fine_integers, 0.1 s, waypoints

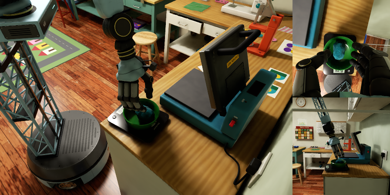R 559 -426 130, 23 -28 -93, -65 -76 7, 61, tips 0 -44 176, 30 40 178, 0 41 178, -30 41 178. Camera 504 -960 668, 9 71 -70, 99 -14 -1
55855,-42626,12973,27368,-9935,4664,6142,0,-4357,17559,3034,4036,17814,0,4115,17783,-3034,4077,17783

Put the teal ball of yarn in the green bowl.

55123,-41838,15797,27420,-10059,4498,6058,0,-4290,17559,3034,4053,17808,0,4178,17760,-3034,4063,17780
